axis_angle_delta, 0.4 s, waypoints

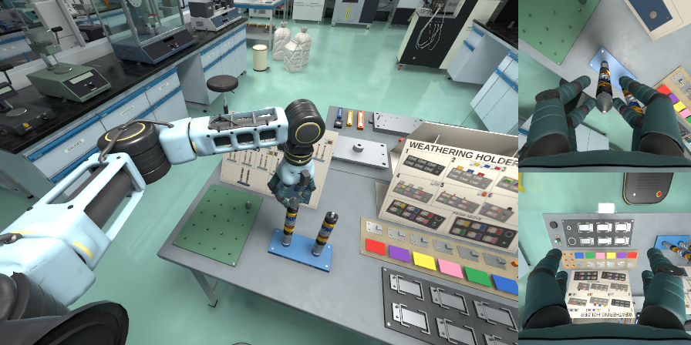R 359 -427 432, 0 0 -100, 0 100 0, 112, tips 19 -66 131, 19 66 131, -19 66 131, -19 -66 131. L 481 57 246, 0 0 -100, 64 -77 0, 37, tips 19 27 131, 19 -27 131, -19 -20 132, -19 19 132. Base. Head 19 46. Camera 130 24 687, 66 23 -72, 32 -95 0

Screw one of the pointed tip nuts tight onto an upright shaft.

right position: 0.0 0.0 0.0
left position: -1.1 0.6 0.1; rotation: 0.00 0.00 1.00 39.1; gripper: 4.5; thumb: 0.0 0.3 0.0; index: 0.0 -0.4 0.0; middle: 0.0 -1.2 -0.1; ring: 0.0 1.2 -0.1
base: 0.0 0.0 0.0
